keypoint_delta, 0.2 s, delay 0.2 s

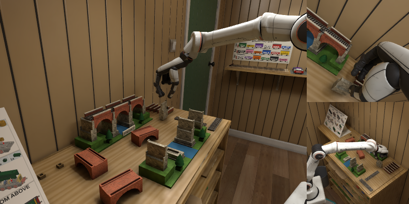R 68 269 939, -2 100 3, -86 -3 51, 23, tips 21 44 176, 34 89 178, 8 89 178, -14 57 94, -31 56 85. Base. Camera 417, 1 32 95, 100 -2 0

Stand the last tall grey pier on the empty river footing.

R498512505502500499491499497t500500500m500500500r500500500l500500500 B500500500
